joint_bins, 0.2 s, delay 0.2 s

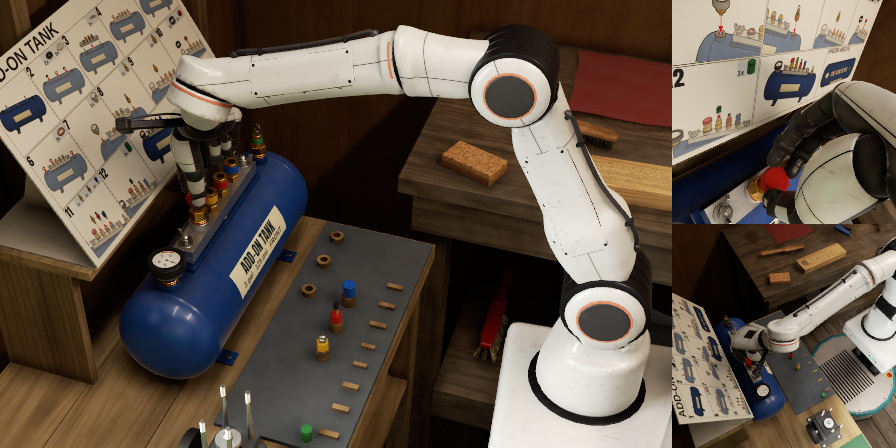R joints 1 21 86 -57 73 59, 702 -118 290, -1 2 -100, 41 -91 -2, 21, tips 20 45 176, 34 88 178, 9 88 178, -14 61 80, -32 59 73. Torso joints 489. Base. Camera 187 1088 1263, 18 -76 -63, -97 -24 1

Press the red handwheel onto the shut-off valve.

128 128 129 128 127 129 37 126 108 135 130 138 131 128 138 132 128 128 128 128 128 128 128 128 128 128
